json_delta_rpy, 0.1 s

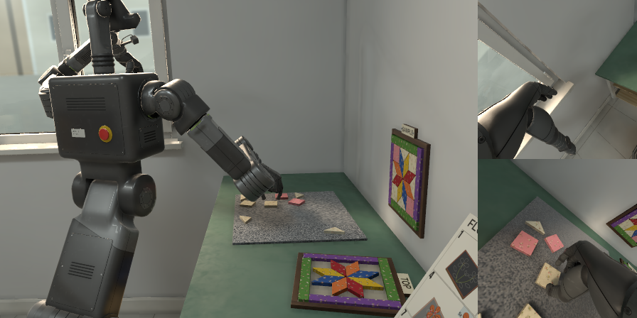R 393 -374 44, 0 -1 -100, 29 -96 1, 25, tips 15 19 125, 15 74 126, 6 44 74, -9 40 66, -21 39 59. L 388 200 478, 0 0 -100, -100 0 0, 96, tips 15 12 123, 21 -106 124, 4 -106 125, -13 -107 122, -28 -104 102. Base. Camera -929 -822 527, 89 39 -23, 39 -92 -4

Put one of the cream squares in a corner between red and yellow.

{"right": {"position": {"x": -0.8, "y": -0.8, "z": -2.6}, "grip": 0.29, "thumb": {"thumb_x": -0.1, "thumb_y": -2.8, "thumb_z": 0.0}, "index": {"index_x": 0.0, "index_y": 3.1, "index_z": 0.0}}}
